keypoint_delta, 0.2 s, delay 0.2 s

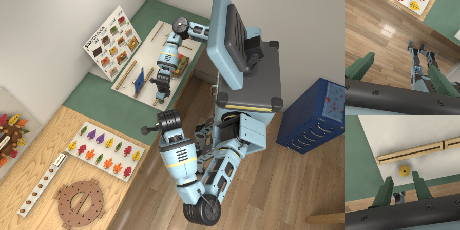R 13 1266 753, 1 100 0, 41 0 91, 40. L 31 891 326, 0 100 0, 16 0 99, 110. Base. Camera 2120, 5 89 45, 100 -6 0

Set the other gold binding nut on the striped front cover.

R501527508498500498497501498 L500500500 B500500500
